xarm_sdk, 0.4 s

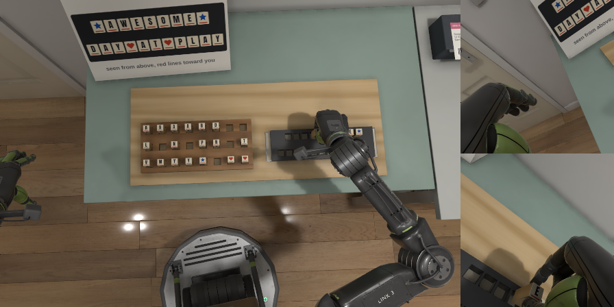R 489 -401 87, 0 0 -100, 99 -17 0, 6, tips 15 31 124, 16 59 125, 7 45 63, -10 43 56, -22 42 51. L 481 312 244, 0 0 -100, -100 0 0, 96, tips 15 12 123, 21 -106 124, 4 -106 125, -13 -107 122, -28 -104 102. Base. Camera 329 -125 1060, 15 -3 -99, -20 -98 -1
right.set_servo_cartesian([488.7, -401.4, 86.8, -180.0, 0.1, 80.4])
right.set_gripper_position(52)
right.move_thumb(14.9, 31.1, 123.9)
right.move_index(15.7, 58.8, 125.4)
right.move_middle(6.8, 45.1, 62.8)
right.move_ring(-10.0, 42.6, 55.9)
right.move_little(-21.9, 41.8, 50.8)
left.set_servo_cartesian([480.8, 312.2, 244.0, 179.9, 0.0, -90.0])
left.set_gripper_position(850)
left.move_thumb(15.1, 12.0, 123.1)
left.move_index(21.1, -105.6, 124.2)
left.move_middle(4.0, -106.2, 125.3)
left.move_ring(-12.5, -106.9, 121.5)
left.move_little(-28.1, -104.4, 102.2)
base.move(0.0, 0.0, 0.0)

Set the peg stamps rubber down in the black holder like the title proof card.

right.set_servo_cartesian([489.6, -401.4, 80.8, -179.9, 0.1, 80.4])
right.set_gripper_position(0)
right.move_thumb(16.2, 44.3, 120.4)
right.move_index(17.7, 45.0, 120.4)
right.move_middle(6.7, 45.1, 62.8)
right.move_ring(-10.1, 42.8, 55.8)
right.move_little(-21.2, 41.0, 51.2)
left.set_servo_cartesian([480.6, 312.0, 244.2, 179.9, 0.0, -90.0])
